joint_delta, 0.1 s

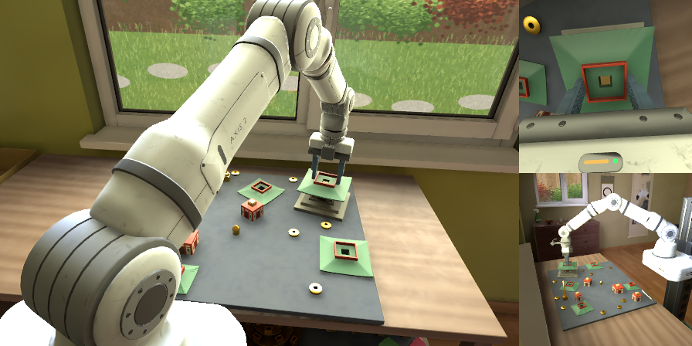R joints 25 58 69 0 53 -9, 675 -284 101, 0 0 -100, -28 -96 0, 58. Torso joints 486. Base. Camera -159 -167 600, 86 7 -51, 10 -99 2

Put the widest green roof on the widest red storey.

R500500500500500500511 B500500500
